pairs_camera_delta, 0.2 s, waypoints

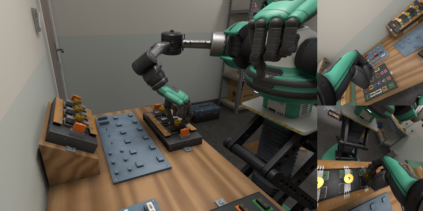R 65 51 706, 2 93 37, 98 7 -21, 20, tips 15 29 124, 24 64 125, 6 64 124, -10 40 66, -21 39 59. L 181 -59 359, 0 93 38, 93 -14 35, 0, tips 21 -44 81, 17 -48 125, 6 -43 74, -10 -40 66, -22 -38 60. Base. Camera 387, 0 -93 -38

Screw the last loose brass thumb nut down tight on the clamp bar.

R: position x=+0 y=+0 z=+1 rotation rx=+0.3 ry=+38.6 rz=+16.3 grip=-16 thumb thumb_x=+1 thumb_y=+13 thumb_z=-4 index index_x=-1 index_y=-7 index_z=-2 middle middle_x=+0 middle_y=-4 middle_z=-2 ring ring_x=+0 ring_y=+0 ring_z=-4 little little_x=+1 little_y=+1 little_z=-4 | L: position x=+0 y=-1 z=+1 rotation rx=+0.1 ry=+0.4 rz=+0.4 thumb thumb_x=+0 thumb_y=+0 thumb_z=+0 index index_x=+0 index_y=+0 index_z=+0 middle middle_x=+0 middle_y=+0 middle_z=+0 ring ring_x=+0 ring_y=+0 ring_z=+0 little little_x=+0 little_y=+0 little_z=+0 | base forward=+0 left=+1 turn_left=+0.0
